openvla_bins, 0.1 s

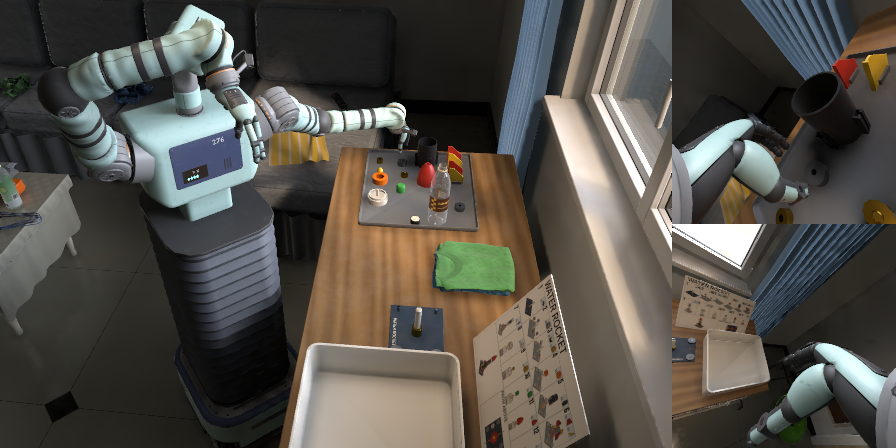R -172 -156 1138, 2 77 63, 54 52 -66, 81, tips 13 -10 103, 18 89 104, 3 90 105. L 250 -289 2168, 1 78 63, -37 59 -72, 48, tips 12 -9 104, 18 -69 105, 3 -69 105. Base. Camera 1242, -2 -77 -63

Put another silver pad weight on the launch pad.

128 128 128 128 128 128 255 128 128 128 128 128 128 128 128 128 128 135 134 127 125 125 151 128 128 128 128 128 128 128 128 128 128 128 128
